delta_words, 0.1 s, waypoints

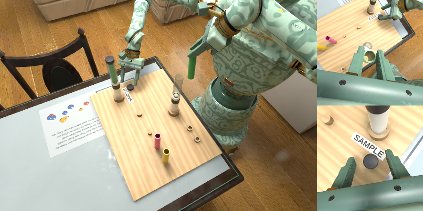R -128 785 642, -16 82 -55, -96 -1 27, 58. L 118 452 494, -51 84 16, 31 0 95, 23. Base. Camera 1568, 2 84 54, 100 -2 0

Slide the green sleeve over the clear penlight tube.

R right 2 down 22 near 4 tipaway 0 L left 26 down 8 away 9 tipleft 1 close 4 B500500500
